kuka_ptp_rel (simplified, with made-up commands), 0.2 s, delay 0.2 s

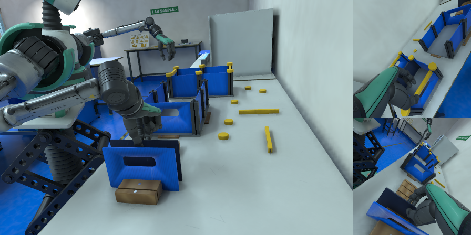R joints 140 120 -122 113 113 -87 -69, 320 -418 909, 2 7 -100, 37 93 7, 10, tips 15 35 124, 24 61 125, 7 61 125, -10 40 65, -21 39 59. L joints 137 83 -120 88 119 -70 -44, 501 431 1008, 0 -1 -100, -70 71 0, 26, tips 15 -26 124, 23 -67 126, 6 -67 125, -10 -40 66, -21 -39 59. Torso joints 216. Base. Camera 344 -993 1184, 11 93 -35, 98 -16 -10

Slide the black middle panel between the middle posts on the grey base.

R: GRIP(5.6)
R: SET_thumb({thumb_x 0.0, thumb_y 2.4, thumb_z -0.1})
R: SET_index({index_x 0.0, index_y -2.8, index_z 0.0})
R: SET_middle({middle_x 0.0, middle_y -2.6, middle_z 0.0})
L: GRIP(25.9)
